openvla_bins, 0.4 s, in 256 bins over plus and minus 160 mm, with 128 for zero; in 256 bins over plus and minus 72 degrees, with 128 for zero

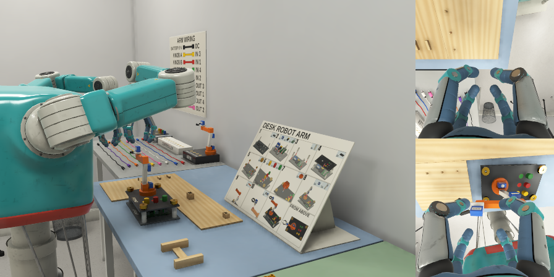R -223 0 1275, -1 99 11, -39 9 -92, 63, tips 0 -38 123, 37 0 123, 0 38 123, -38 0 123. L -368 15 1468, 1 97 24, -34 23 -91, 29, tips 0 21 123, 21 0 123, 0 -22 123, -21 0 123. Base. Camera 450, -1 -98 -19

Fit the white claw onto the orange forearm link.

164 122 71 128 128 128 140 128 128 128 128 128 128 128 128 128 128 128 128 128 128 128 128 128 128 59 128 128 128 128 128 128 128 128 128 128 128 128 128 128 128
